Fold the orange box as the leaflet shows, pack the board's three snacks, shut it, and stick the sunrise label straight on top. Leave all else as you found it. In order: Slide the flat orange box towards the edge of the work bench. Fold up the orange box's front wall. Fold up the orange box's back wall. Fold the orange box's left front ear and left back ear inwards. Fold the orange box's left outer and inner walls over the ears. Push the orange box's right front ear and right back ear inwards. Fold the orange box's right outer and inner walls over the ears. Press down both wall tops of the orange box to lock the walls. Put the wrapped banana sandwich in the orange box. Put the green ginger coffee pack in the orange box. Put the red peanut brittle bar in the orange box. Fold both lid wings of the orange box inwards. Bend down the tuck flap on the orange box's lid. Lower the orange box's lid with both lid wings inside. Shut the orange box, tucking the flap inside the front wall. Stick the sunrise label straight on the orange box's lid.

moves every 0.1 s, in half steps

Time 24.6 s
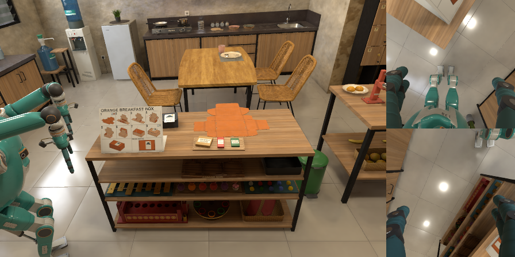C533 R348676468500600500453500588126t500425646i512574647m488574647e280626438 L304688564500600500548500412126t500575645i512426647m488426647e260652620

B500484509
B500486508
B500487508
B500488507
B500489506
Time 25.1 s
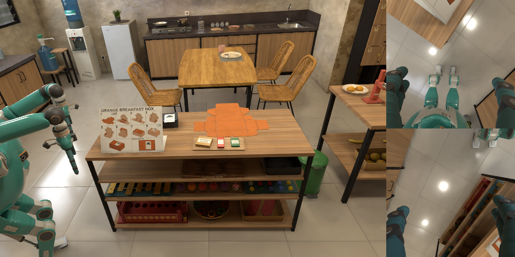C533 R353676465500600501450500587126t500425646i512574647m488574647e286626433 L306688560500600500551500414126t500575645i512426647m488426647e260652615

B500491506
B500492505
B500494504
B500495503
B500496502
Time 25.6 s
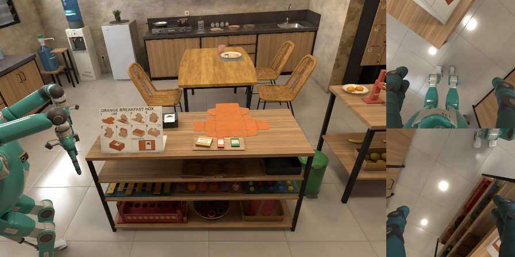C533 R356676465500600501449500586126t500425646i512574647m488574647e289626431 L307688559500600500552500415126t500575645i512426647m488426647e261652612

B500497502
hold
hold
B501498501
B501495503
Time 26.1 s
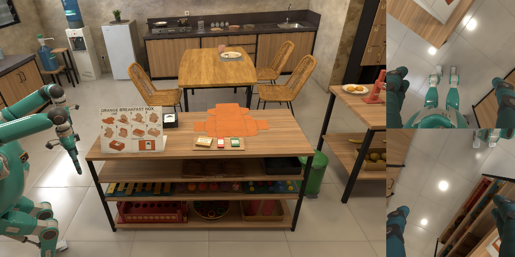C533 R357675465500600500448500586126t500425646i512574647m488574647e290626431 L308688559501600500552499415126t500575645i512426647m488426647e261652612

B502492505
B503489506
B504487507
B504486509
B505484510
